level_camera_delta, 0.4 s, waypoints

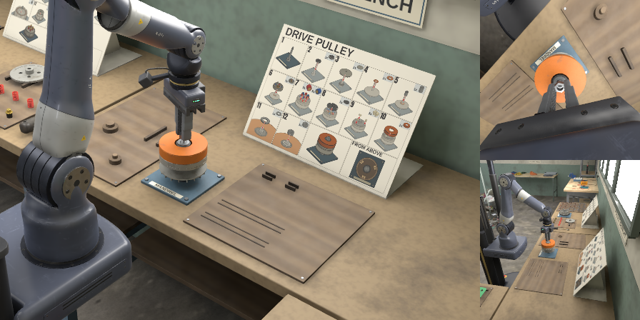R -85 872 1452, -1 100 0, -51 0 86, 18. Base. Camera 1000, 3 54 84, 100 -5 0

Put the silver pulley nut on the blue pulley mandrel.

R499510500500500500492 B500500500
